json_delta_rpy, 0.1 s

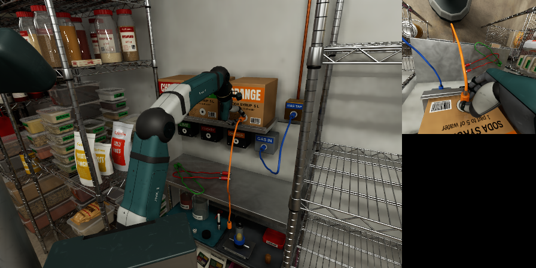R 437 -474 1215, 21 -87 -45, 30 50 -81, 17, tips 17 33 123, 24 66 127, 6 63 125. Base. Camera -401 -64 1513, 90 -24 -37, -28 -96 -4

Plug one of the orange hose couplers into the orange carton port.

{"arm": {"grip": 0.29, "thumb": {"thumb_x": -0.7, "thumb_y": -5.8, "thumb_z": 0.3}, "index": {"index_x": 0.2, "index_y": 2.9, "index_z": -0.9}, "middle": {"middle_x": -0.1, "middle_y": 4.2, "middle_z": 0.1}}}
